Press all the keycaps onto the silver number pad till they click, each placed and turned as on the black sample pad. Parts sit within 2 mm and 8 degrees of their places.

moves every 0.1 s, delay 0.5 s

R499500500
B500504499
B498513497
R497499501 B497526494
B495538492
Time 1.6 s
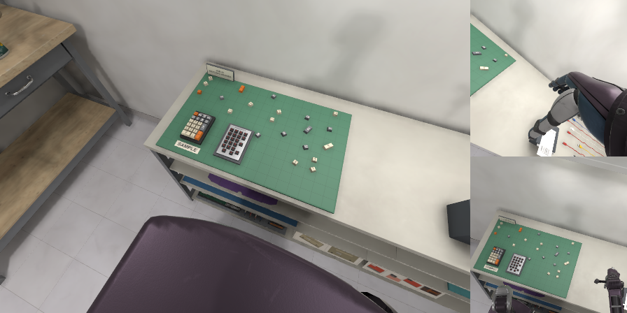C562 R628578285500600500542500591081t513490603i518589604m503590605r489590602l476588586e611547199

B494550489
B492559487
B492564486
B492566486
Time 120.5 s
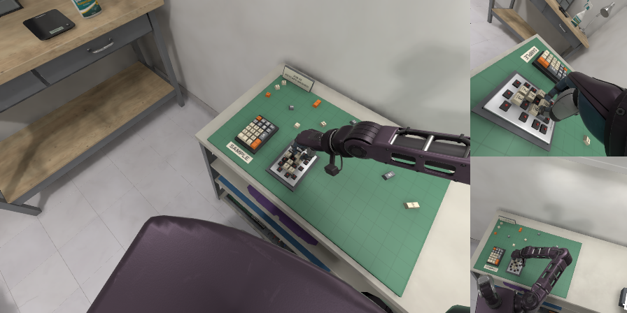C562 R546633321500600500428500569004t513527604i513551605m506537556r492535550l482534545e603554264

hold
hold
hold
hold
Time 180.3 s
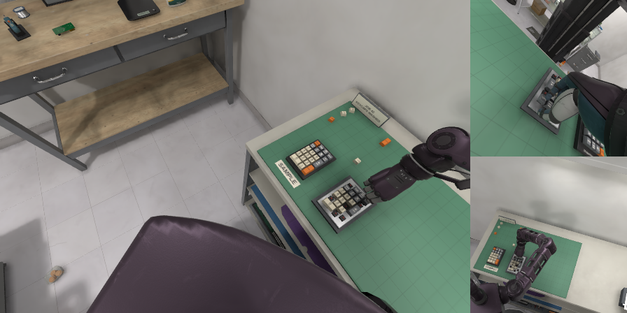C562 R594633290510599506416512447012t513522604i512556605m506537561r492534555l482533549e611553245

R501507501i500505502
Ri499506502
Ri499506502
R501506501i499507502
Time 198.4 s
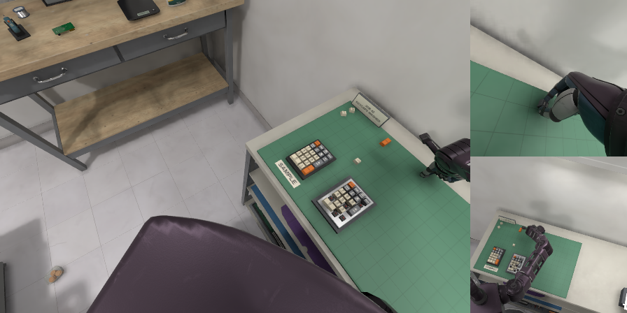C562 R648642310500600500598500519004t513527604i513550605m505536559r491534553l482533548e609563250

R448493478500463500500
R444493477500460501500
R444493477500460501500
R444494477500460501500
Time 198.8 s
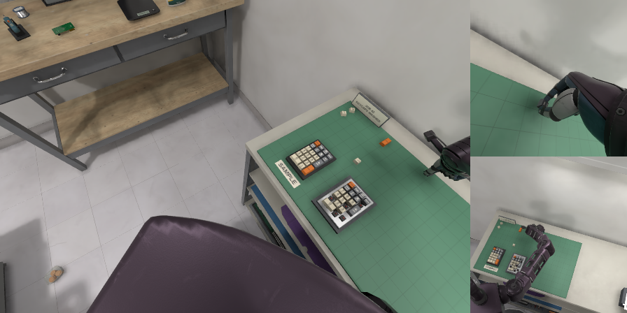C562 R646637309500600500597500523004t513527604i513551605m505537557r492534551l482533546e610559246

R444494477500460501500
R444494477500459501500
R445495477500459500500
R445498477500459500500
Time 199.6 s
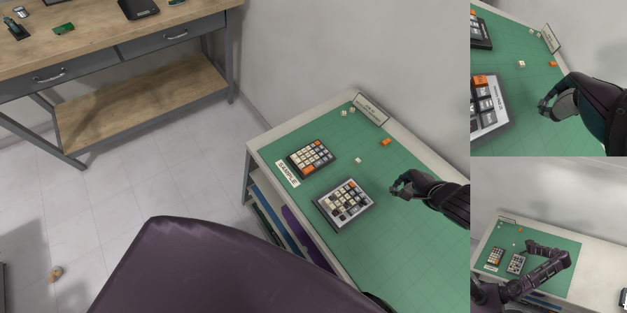C562 R608632294500600500536500593005t512527604i513551605m505537556r492535550l482534545e614553216

R496500500500464500500e501502510
R499500502500464500500e502503514
R498500501500462501500
R499499501500460501500
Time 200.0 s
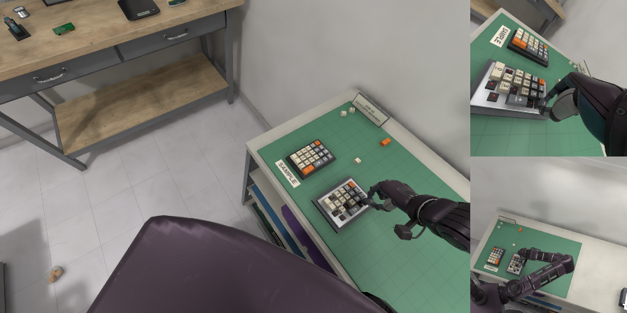C562 R590632285500600499483501599005t512527604i513551605m505537556r492535550l482534545e613554209

R498499501500459501500
R498499501500459500500
R499500501500459500500e500504532
R499500500500460500500
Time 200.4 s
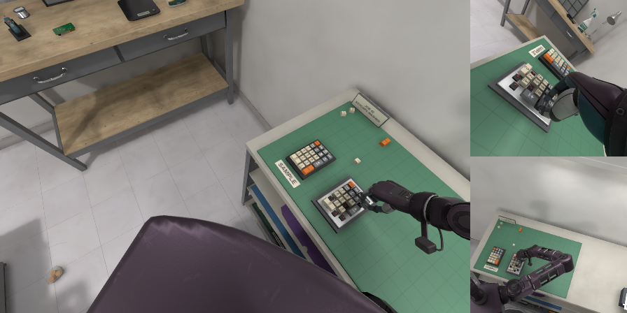C562 R587632284501600499439501579005t512527604i513551605m505537556r492535550l482534545e614554212

R499500500500460500500e498500534
R499500500500460500500
R499499501500460499500e496497533
R499499501500460499500e494494535
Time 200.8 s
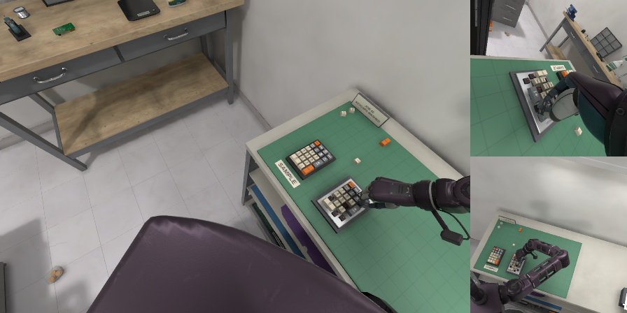C562 R587632284500600500407500537005t512527604i513551605m505537556r492535550l482534545e614556221

R499499500500460499500e492488538
R499499500499460500500t502506499e490485537
R499500500500460500500e490485533
R499500500500461499500e489486531
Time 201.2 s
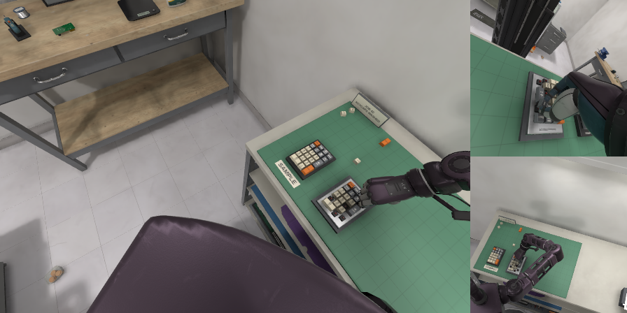C562 R587632284500600500401500484005t512527604i513551605m505537556r492535550l482534545e614557234

R499500499500461499500e489487528
R499499500500460499500
R498500499500460500500e487487524
R499499500500460500500e487484522
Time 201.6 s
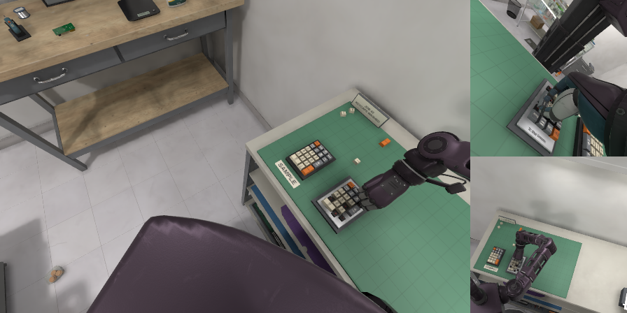C562 R587633284500600500423500436005t513527604i513551605m505537556r492535550l482534545e611554247

R499499500500461499500
R499499500500461499500
R498500500500462500500e489488515
R498501500500469500500e489486514
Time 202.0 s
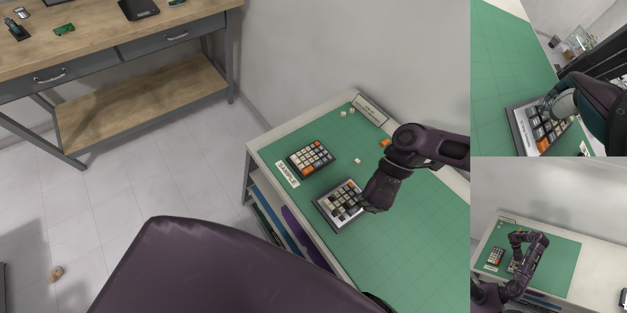C562 R587633284500600500466500406005t514527605i513551605m505537556r492535550l482534545e606549258

R498501500500479500500
R499501499500489499500t500506498
hold
hold
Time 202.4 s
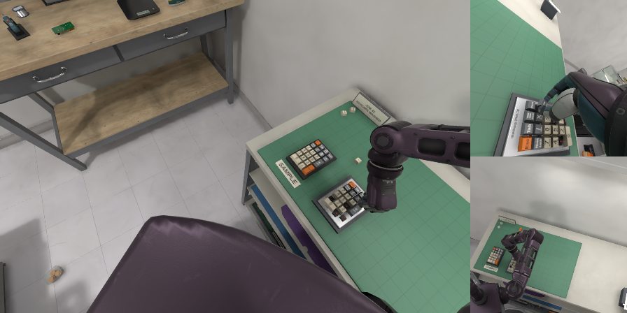C562 R587632284500600500519500402005t514527605i513551605m505537556r492535550l482534545e602543265

hold
hold
hold
hold
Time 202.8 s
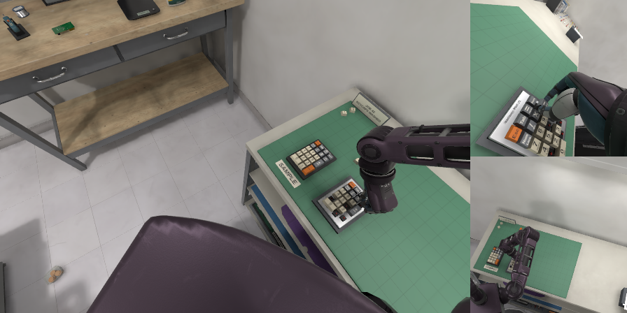C562 R587632284499600500548501412005t514527605i513551605m505537556r492535550l482534545e599539269

R498501500
R498502501
R498503501
R498502501t500504499i501495499
R498502500t500501500i500498500
Rt500499500i500501500
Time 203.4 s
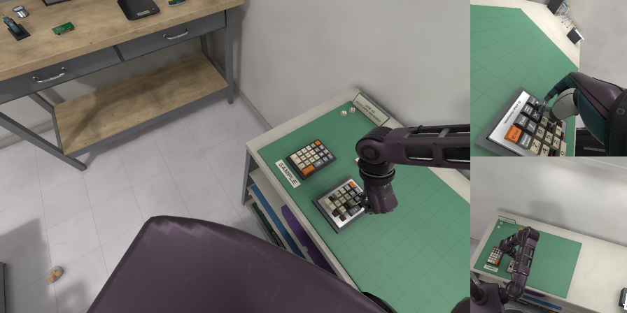C562 R587632284500600500550500413005t513527604i513551605m505537556r492535550l482534545e599539269

Rt500497500i499503500
Rt500496500i500504500
hold
Ri500503500m500500502r500500502l500500501
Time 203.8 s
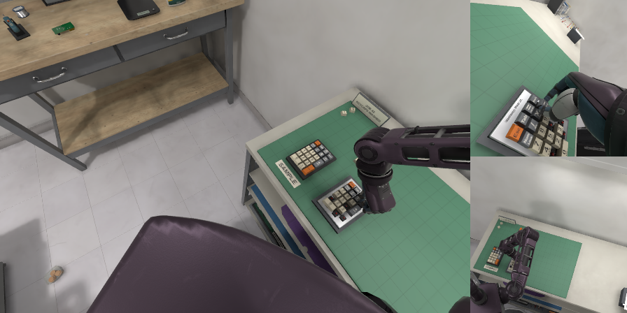C562 R587634285500600500550500413005t513527604i514551606m505537556r492535550l482534545e599540269

Rl500499503
hold
Rm500500502r500500502l501499503
hold
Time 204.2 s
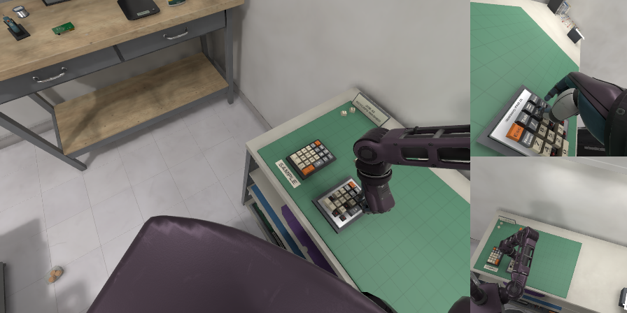C562 R587634285500600500550500413010t513523604i513554606m505537556r492535550l482534545e599541270

Rm500500502r500500502
R499498500501500501500m500500502r500500502l500500501
R498496501502500502500
R496494504505500503500m500500502
R493495508508500504500r500499501e504492493
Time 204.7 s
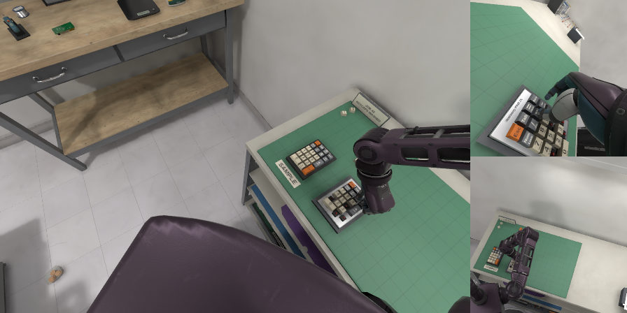C562 R587634285500600500550500413012t513522605i513556606m505537558r492534552l482533548e599541270

R493497509508500504500
R495500506
R497503502m500499501
R499506500
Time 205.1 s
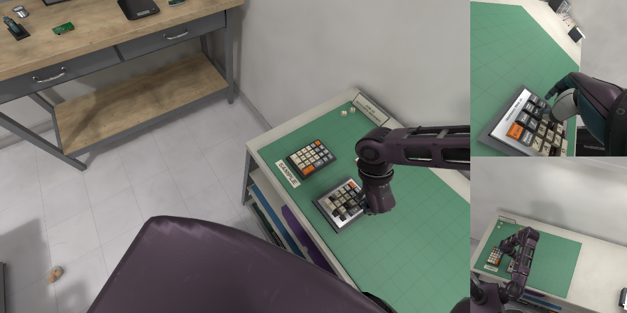C562 R587633285498600502550503413012t513522605i513557606m505537560r492534555l482532550e599540269

R499508499
R499508499
R499508500i499502500
hold
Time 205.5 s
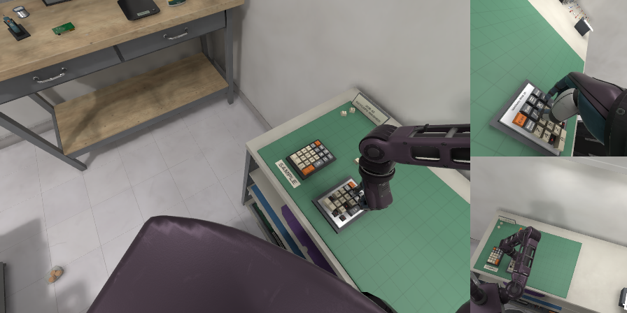C562 R585633288494599510549512414012t513522605i513557606m505537561r492533556l482532550e600538267

Ri499504501
Ri499505502
hold
R498505501t500493500i499513502
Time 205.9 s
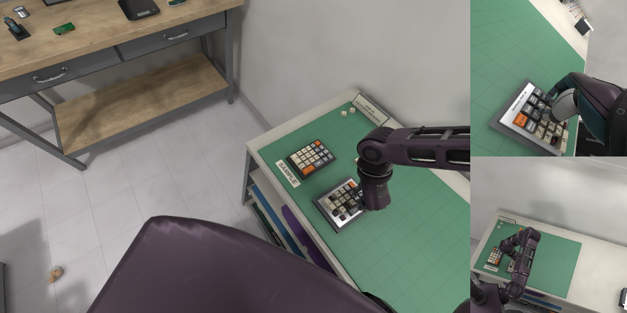C562 R585634288495599510549511414011t513522605i513554605m505536562r492533556l482532550e600540268

R498499501t499490500i499518501
R498493501501501501500i499520501
R499493499500507501500t500495500i499519500
R499495499499515500500i500505499
R499498499498526499500i500495500e502503498
R498499500498535499500i500492500
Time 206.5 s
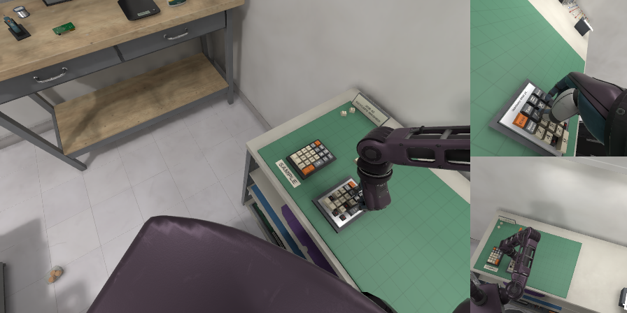C562 R585634288495599510549511414010t513522605i513554605m505536562r492533556l482532550e600540268

R498500500498540500500
R498500500498541500500i501497500e506507492
R499500500498542500500
R499500500498542500500
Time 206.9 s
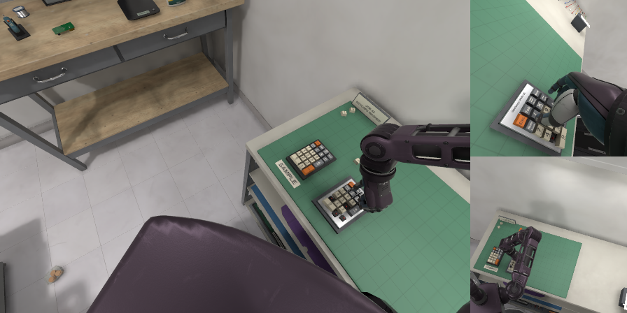C562 R585632288495599510541511410030t512512605i512574605m505536562r492533556l482532550e601539266

R499500500498542501500e510506483
R498499500499541501500
R498499500499541502500
R499499500499541502500e516518467
